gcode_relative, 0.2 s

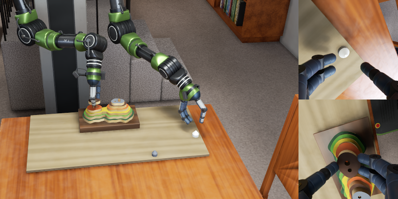R 454 118 128, -2 0 -100, -98 20 2, 30, tips 0 -24 145, 12 24 147, -12 23 146. L 593 514 87, 33 19 -93, 64 67 36, 41, tips 0 29 146, 12 -28 146, -12 -28 147. Camera 1977 28 1096, -83 17 -54, 18 98 4

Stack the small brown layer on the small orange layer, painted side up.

T1 G91 G1 X0.2 Y0.0 Z-3.9 A0.0 B0.0 C0.0 S15.2
T2 G91 G1 X0.0 Y0.0 Z0.0 A0.0 B0.0 C0.0 S40.9
